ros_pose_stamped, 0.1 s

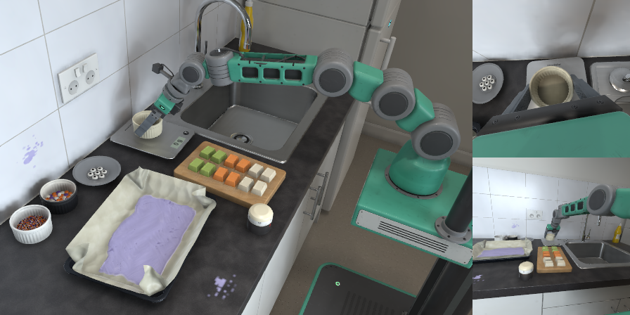R 847 174 60, 56 12 -82, 22 -98 0, 88. Camera 155 1143 867, 29 -73 -62, -90 -43 8
pose: {position: {x: 0.8469, y: 0.1737, z: 0.0601}, orientation: {x: -0.948, y: -0.104, z: -0.300, w: 0.031}}
gripper: {position: 0.0883}

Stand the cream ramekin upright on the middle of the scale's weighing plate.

pose: {position: {x: 0.8466, y: 0.1741, z: 0.0568}, orientation: {x: -0.948, y: -0.104, z: -0.299, w: 0.031}}
gripper: {position: 0.0783}
